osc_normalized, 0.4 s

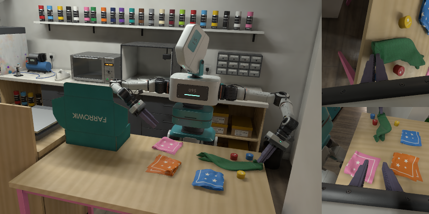R 398 -171 164, -1 76 -65, 100 1 -1, 41. L 398 441 32, 23 -48 -85, 36 -77 53, 4. Base. Camera 1767 224 747, -92 -24 -32, -27 96 4

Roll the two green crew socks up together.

[0.000, 0.000, 0.000, 0.000, 0.000, 0.000, 0.36, 0.004, -0.011, 0.003, 0.118, 0.060, -0.017, 1.00, 0.000, 0.000, 0.000]
